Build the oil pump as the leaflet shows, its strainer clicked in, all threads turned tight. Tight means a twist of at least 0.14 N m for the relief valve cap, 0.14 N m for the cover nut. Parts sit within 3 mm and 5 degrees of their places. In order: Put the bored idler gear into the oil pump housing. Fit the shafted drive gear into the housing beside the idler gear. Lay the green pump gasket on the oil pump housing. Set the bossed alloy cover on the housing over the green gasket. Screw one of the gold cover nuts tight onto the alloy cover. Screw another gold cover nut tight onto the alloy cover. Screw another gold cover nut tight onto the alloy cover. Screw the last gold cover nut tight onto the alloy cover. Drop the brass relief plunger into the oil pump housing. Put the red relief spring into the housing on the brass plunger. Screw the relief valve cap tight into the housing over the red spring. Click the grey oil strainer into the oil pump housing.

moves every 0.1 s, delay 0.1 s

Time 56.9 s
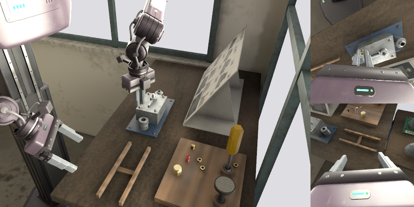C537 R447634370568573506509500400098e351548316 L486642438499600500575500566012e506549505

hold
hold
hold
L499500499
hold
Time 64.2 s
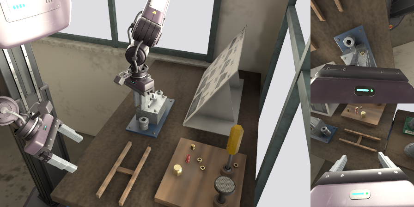C537 R447634370568573506509500400098e351548316 L486645438500600500423500564020e512538497

L499500501500444499500
L499499500500444499500
L499499501500443500500
L500500501500443500500
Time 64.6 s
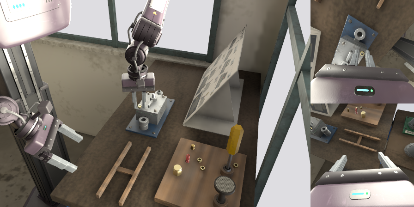C537 R447634370568573506509500400098e351548316 L486645438500600500402500482020e510541498

L499500501500444500500e498505500
L499499501500444500500
L499499500500443499500
L499500500500443499500
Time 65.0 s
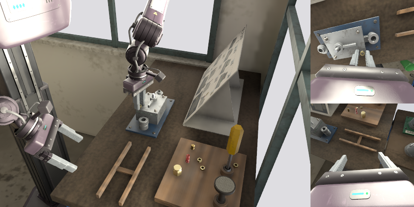C537 R447634370568573506509500400098e351548316 L486645438500600500450500413020e509543500

L499500500500444500500e499504501
L500499501500443500500
L500499501500443500500
L499500501500444500500
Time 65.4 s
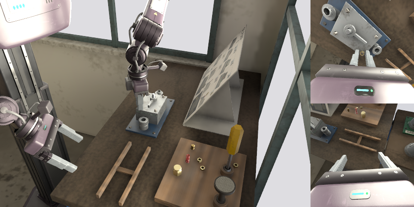C537 R447634370568573506509500400098e351548316 L486645438500600500535501406020e508545502

L499500501500444500500
L499499500500443500500e499502500
L499499500500443500500
L499500500500444500500
